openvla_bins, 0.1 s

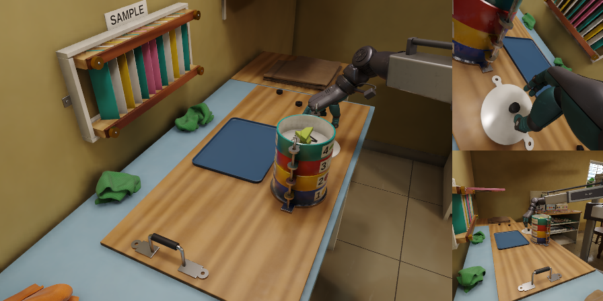R 279 -65 1050, 2 82 58, -100 2 0, 50, tips 15 14 122, 24 80 123, 6 78 123, -9 32 78, -19 32 71. Base. Camera 640, -2 -81 -58

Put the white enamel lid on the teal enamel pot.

128 128 128 128 128 128 113 128 129 128 128 129 128 128 125 128 128 128 128 128 128 128 128 128 128
